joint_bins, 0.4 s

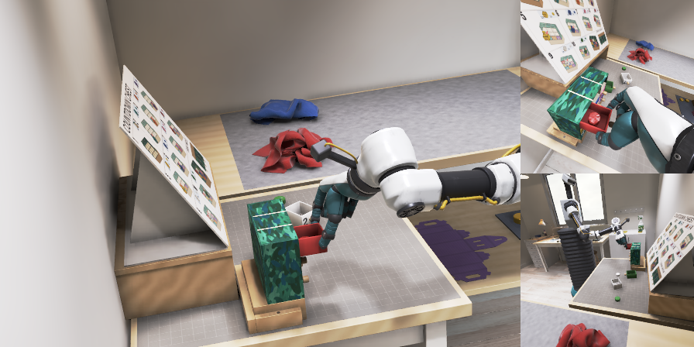R joints 18 31 87 -13 -93 110, 467 -558 151, 40 -16 -90, -34 -94 1, 29, tips 14 17 124, 15 75 125, 6 45 63, -10 43 56, -22 42 51. Torso joints 399. Base. Camera 1087 416 772, -43 -81 -40, -85 51 -11

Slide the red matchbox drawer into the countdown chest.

131 126 126 127 126 127 35 128 129 128 129 127 128 128 128 128 128 128 128 128 128 128 128 128 128 128
